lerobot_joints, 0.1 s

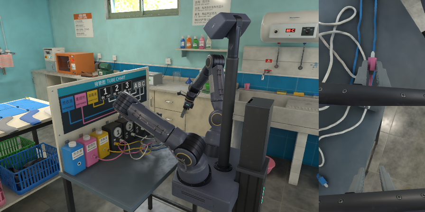R joints 3 16 -40 105 22 41 -80, 419 -427 115, 33 14 -93, 39 -92 0, 30. L joints 1 57 39 95 -31 52 -72, 404 -72 59, -24 -36 -90, -83 56 0, 16. Torso joints 516. Base. Camera -293 976 691, 52 -80 -31, -84 -54 -1
{"right_j1.pos": 3.2, "right_j2.pos": 16.4, "right_j3.pos": -39.6, "right_j4.pos": 105.3, "right_j5.pos": 21.7, "right_j6.pos": 41.5, "right_j7.pos": -79.8, "right_grip.pos": 27, "left_j1.pos": 0.6, "left_j2.pos": 57.2, "left_j3.pos": 39.1, "left_j4.pos": 94.8, "left_j5.pos": -31.2, "left_j6.pos": 52.5, "left_j7.pos": -72.0, "left_grip.pos": 15, "t1.pos": 516.2, "forward.pos": 0.0, "left.pos": 0.0, "turn_left.pos": 0.0}

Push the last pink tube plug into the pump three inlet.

{"right_j1.pos": 3.2, "right_j2.pos": 16.4, "right_j3.pos": -39.6, "right_j4.pos": 105.3, "right_j5.pos": 21.6, "right_j6.pos": 41.5, "right_j7.pos": -79.8, "right_grip.pos": 27, "left_j1.pos": -0.1, "left_j2.pos": 53.0, "left_j3.pos": 40.1, "left_j4.pos": 94.2, "left_j5.pos": -28.0, "left_j6.pos": 53.5, "left_j7.pos": -67.1, "left_grip.pos": 0, "t1.pos": 516.1, "forward.pos": -0.2, "left.pos": 0.0, "turn_left.pos": 0.0}
